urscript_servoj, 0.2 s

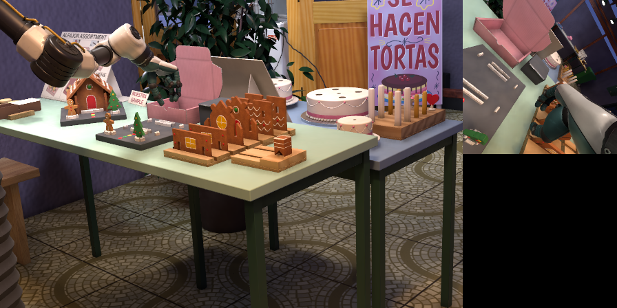R joints -8 48 100 15 -62 38, 413 -531 139, -4 -18 -98, 90 -42 4, 32, tips 15 23 124, 23 70 125, 6 70 125, -10 40 65, -21 39 59. Torso joints 454. Base. Camera -1383 -1304 536, 91 30 -29, 29 -95 -7
servoj([-0.1338, 0.8355, 1.7506, 0.2673, -1.0880, 0.6566])
rq_move(170)
set_thumb([0.015, 0.023, 0.124])
set_index([0.023, 0.070, 0.125])
set_middle([0.006, 0.070, 0.125])
set_ring([-0.010, 0.040, 0.065])
set_little([-0.021, 0.039, 0.059])
set_torso([0.454])
set_base([0.000, 0.000, 0.0000])

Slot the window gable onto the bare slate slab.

servoj([-0.1479, 0.9478, 1.6589, 0.3434, -1.0128, 0.6443])
rq_move(169)
set_base([0.000, 0.000, -0.0002])
